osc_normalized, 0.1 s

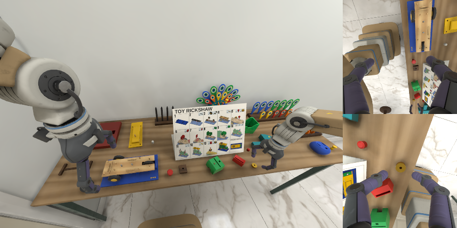R 334 -502 821, 0 0 -100, -98 -19 0, 45, tips 0 -31 146, 0 31 147. L 269 147 1095, 1 0 -100, 100 -9 1, 100, tips 0 59 146, 0 -58 146. Base. Head -7 41. Camera 103 -13 1400, 75 -9 -66, -12 -99 0

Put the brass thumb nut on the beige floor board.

[-0.005, 0.001, -0.030, -0.012, 0.003, -0.056, 0.28, 0.000, 0.000, 0.000, 0.000, 0.000, 0.000, 0.000, 0.000, 0.000, 0.000, 0.000, 0.000, -0.59, 0.000, 0.000, 0.000, 0.000, 0.000, 0.000, 0.000, 0.000, 0.000, 0.000, 0.000]
